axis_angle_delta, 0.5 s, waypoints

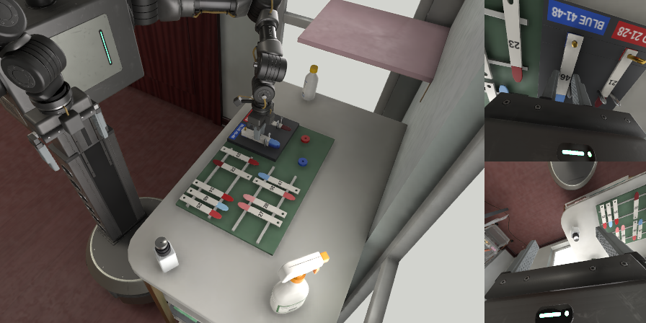R 340 -160 404, 0 0 -100, 0 100 0, 110. L 423 402 60, 0 0 -100, -16 99 0, 25. Base. Camera 908 -328 952, -39 51 -77, 78 63 2

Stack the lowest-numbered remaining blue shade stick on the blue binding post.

right position: 0.0 0.0 0.0
left position: 2.3 -1.4 2.7
base: 0.0 0.0 0.0
